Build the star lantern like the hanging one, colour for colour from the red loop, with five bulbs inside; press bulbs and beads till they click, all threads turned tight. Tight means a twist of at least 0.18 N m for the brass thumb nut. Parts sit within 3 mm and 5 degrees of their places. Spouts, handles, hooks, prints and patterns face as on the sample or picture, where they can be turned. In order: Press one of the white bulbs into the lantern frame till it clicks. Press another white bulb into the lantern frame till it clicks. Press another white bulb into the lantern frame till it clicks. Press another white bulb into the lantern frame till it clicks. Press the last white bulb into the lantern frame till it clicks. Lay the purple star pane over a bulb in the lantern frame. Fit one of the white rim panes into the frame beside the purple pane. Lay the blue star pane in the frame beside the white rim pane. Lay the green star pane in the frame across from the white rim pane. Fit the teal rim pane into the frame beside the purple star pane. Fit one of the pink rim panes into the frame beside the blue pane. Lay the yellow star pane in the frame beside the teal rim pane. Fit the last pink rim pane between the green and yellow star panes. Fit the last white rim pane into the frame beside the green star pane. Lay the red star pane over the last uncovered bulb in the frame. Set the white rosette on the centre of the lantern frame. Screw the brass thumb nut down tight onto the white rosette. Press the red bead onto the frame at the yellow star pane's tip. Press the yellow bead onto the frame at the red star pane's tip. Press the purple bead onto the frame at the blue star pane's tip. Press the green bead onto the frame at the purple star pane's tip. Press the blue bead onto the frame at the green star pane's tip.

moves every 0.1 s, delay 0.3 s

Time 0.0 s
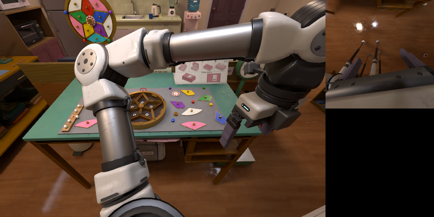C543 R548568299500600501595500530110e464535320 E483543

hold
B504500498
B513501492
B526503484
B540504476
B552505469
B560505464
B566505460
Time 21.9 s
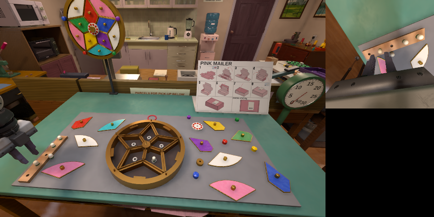C535 R379603323500600500521500598026e410563239 E504535

R500500500
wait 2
R501508501
R501515501
R501518501
R500514500
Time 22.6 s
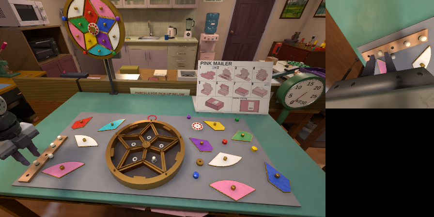C535 R379606323499600500520501598026e410564239 E504535

R500508500
R500503500
hold
R500500500500500500474
hold
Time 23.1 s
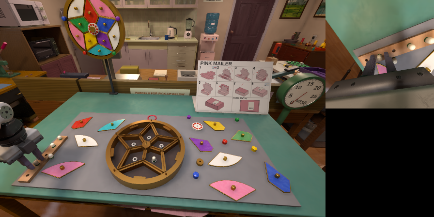C535 R379612323499600500520501598026e410568238 E504535

hold
hold
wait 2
R500493500
R501484500
R506470500
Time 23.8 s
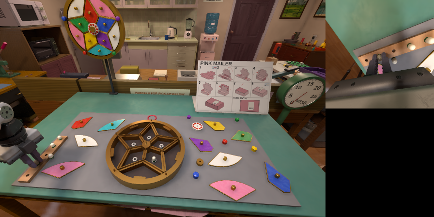C535 R379612323499600500521501598012e410568238 E504535

R514462501
R530465502
R546475503
R556487503
R559494503
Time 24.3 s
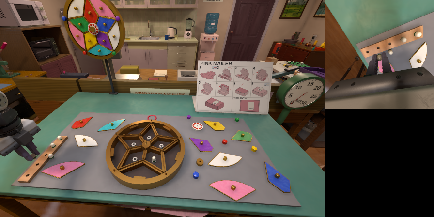C534 R383600323499600500520500598012e411562239 E504535

R560498503
R560500504
R560500504
R560500504
R560500504e502490512
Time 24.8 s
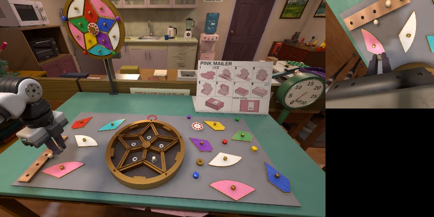C535 R411595325498600500521501598012e412557236 E504535

R560500504e503488515
R560500504e503488519
R560500504e504488523
R559501504e505487526
R555503503e506488527
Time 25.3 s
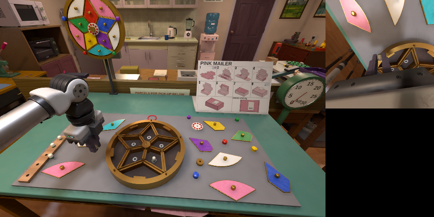C534 R441595327498600500520501598012e413553241 E504535

R545509503
R533514502
R517516501
R506513501
R500508500
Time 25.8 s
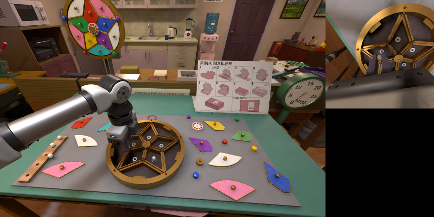C534 R468597329498600500521501598012e416547254 E504535

R500504500
hold
hold
hold
R499508500
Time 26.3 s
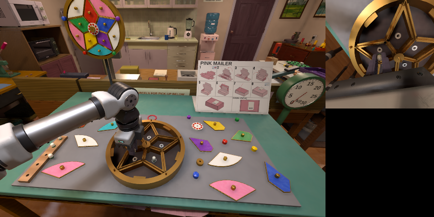C535 R470602329499600500521500598012e415548257 E504535

R498516500
R499521500
R500520500
R500517500
R500514500
R500513500
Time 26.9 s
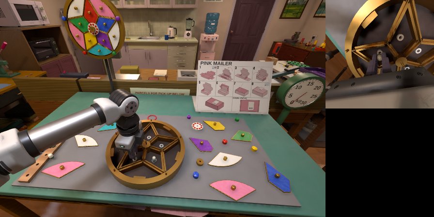C535 R470607329499600500521500598012e415550257 E504535

R501513500
R500516500
R500518500
R500510500
R500500500
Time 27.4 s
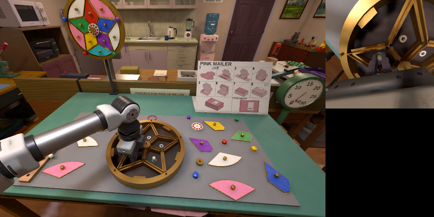C534 R470613329498600501521500598012e414553259 E504535

R500497500
hold
hold
hold
hold
